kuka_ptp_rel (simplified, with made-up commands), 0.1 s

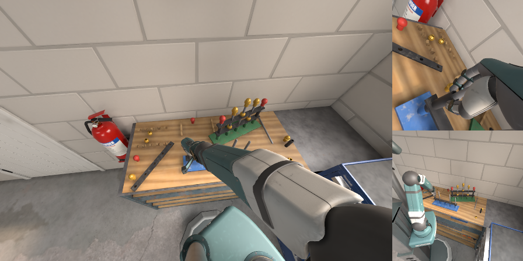R joints -80 14 127 -1 -6, 131 487 168, 7 4 -100, 8 100 5, 12, tips 15 32 124, 24 61 124, 6 58 124. Torso joints 651. Base. Head 53 54. Camera -17 231 763, 35 47 -81, 80 -60 0

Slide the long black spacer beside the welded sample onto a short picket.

GRIP(18.0)
SET_thumb({thumb_x -0.1, thumb_y -2.6, thumb_z 0.1})
SET_index({index_x 0.2, index_y 2.3, index_z -0.1})
SET_middle({middle_x 0.0, middle_y 2.3, middle_z 0.0})
